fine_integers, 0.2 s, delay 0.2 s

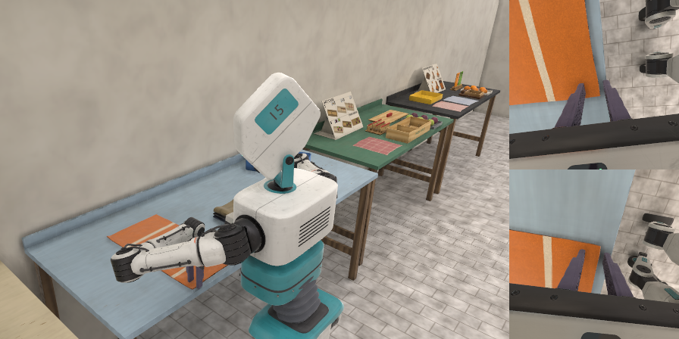R 369 -131 826, 10 9 -99, -99 -2 -10, 36. L 363 101 825, 10 -8 -99, -99 -1 -10, 36. Base. Camera -632 986 1880, 58 -71 -41, -77 -64 3
36897,-13139,82566,-21505,21021,-154,3587,36285,10113,82526,-22186,21953,-2104,3586,0,0,0

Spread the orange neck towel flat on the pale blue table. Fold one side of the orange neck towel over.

36948,-13024,81361,-21457,21020,-178,3587,36319,10132,81322,-22178,21940,-2137,3586,-9,-7,-1
